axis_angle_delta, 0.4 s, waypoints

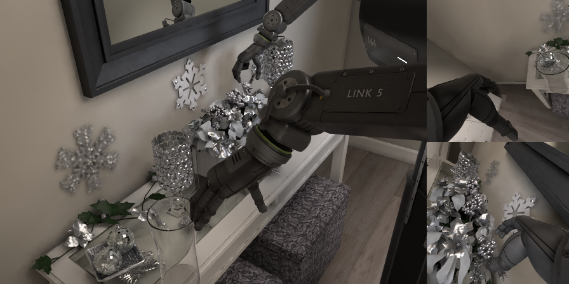R 284 -549 1017, 0 1 -100, 100 9 0, 52, tips 13 7 104, 20 72 105, 5 72 105, -8 34 56, -18 33 50. L 480 240 1130, 0 0 -100, -100 0 0, 81, tips 13 10 103, 18 -89 104, 3 -90 105, -11 -90 102, -24 -88 86. Camera 545 682 1525, -9 -85 -52, -99 13 -5

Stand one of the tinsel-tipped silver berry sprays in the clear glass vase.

right position: -0.1 0.0 -3.6; rotation: -0.97 0.04 -0.25 0.1; thumb: 0.0 0.0 0.0; index: 0.0 0.0 0.0; middle: 0.0 0.0 0.0; ring: 0.0 0.0 0.0; little: 0.1 0.0 -0.1
left position: 0.0 0.0 0.0; rotation: -0.40 -0.85 -0.34 0.1
